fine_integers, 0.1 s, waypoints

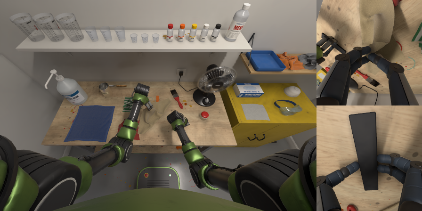R 465 -172 904, -1 0 -100, -23 97 0, 32, tips 0 -27 129, 12 23 131, -12 23 131. L 577 72 1040, -13 -31 -94, 68 66 -32, 0, tips 0 4 145, 12 -5 146, -12 -5 146. Base. Head 0 58. Camera 103 0 1836, 53 0 -85, 0 -100 0
46531,-17223,90440,3670,-31146,1,3230,0,-2688,12874,1151,2252,13068,-1152,2253,13062,57739,7153,103953,-11734,-28598,5434,0,0,426,14454,1151,-481,14633,-1152,-491,14630,0,0,0,8,10127

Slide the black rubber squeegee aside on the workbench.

45336,-20922,90487,5154,-31008,-3,1780,0,-2441,12819,1151,2069,13071,-1151,2030,12974,57745,7123,103964,-11723,-28567,5633,0,0,-2643,12292,1152,2117,13112,-1152,2023,13147,-2,-1,-1,-70,10113
